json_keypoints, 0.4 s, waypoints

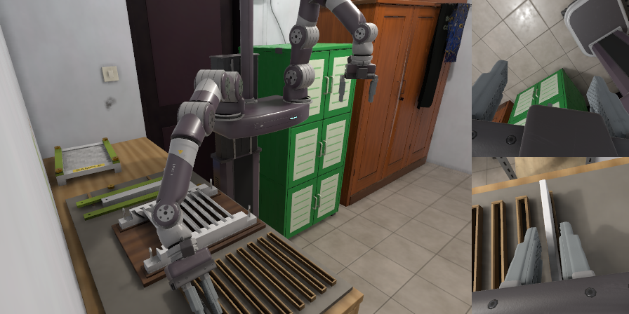R 563 -587 59, 73 0 -68, 0 -100 0, 24. L 328 209 354, 0 0 -100, -71 -70 0, 94. Base. Camera 948 -782 592, -75 53 -39, 58 81 -2
{"right": {"points": [475.3, -587.8, 140.3, 563.1, -565.4, 58.6, 563.3, -609.5, 58.5]}, "left": {"points": [327.8, 208.9, 473.9, 287.1, 168.6, 354.1, 368.1, 248.8, 353.8]}, "base": [0.0, 0.0, 0.000]}

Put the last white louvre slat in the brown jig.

{"right": {"points": [475.0, -587.5, 138.0, 562.9, -565.5, 56.4, 562.9, -609.5, 56.4]}, "left": {"points": [327.2, 209.5, 473.9, 286.7, 169.1, 354.0, 367.7, 249.3, 353.8]}}
